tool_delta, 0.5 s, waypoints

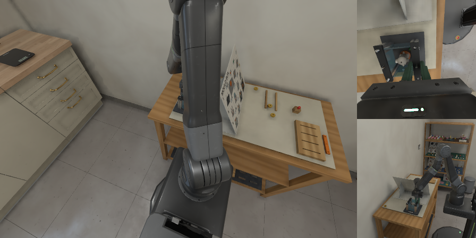R 51 607 552, 0 100 0, -38 0 -93, 19. Base. Camera 728, 0 82 57, 100 0 0

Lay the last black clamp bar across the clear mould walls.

R500500508500500500481 B500500500
